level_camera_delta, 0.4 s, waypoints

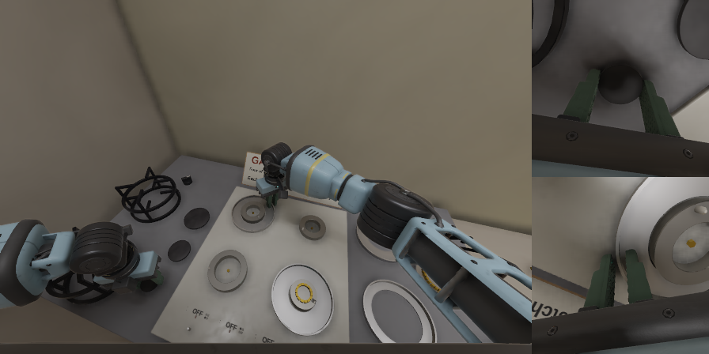R 21 531 419, -5 100 -3, -88 -6 -47, 14. L -313 538 158, 0 100 1, 98 0 18, 44. Base. Head 0 44. Camera 553, 0 69 73, 100 0 0

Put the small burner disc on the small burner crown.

R512478497500492500540 L511480499500500500485 B500500500
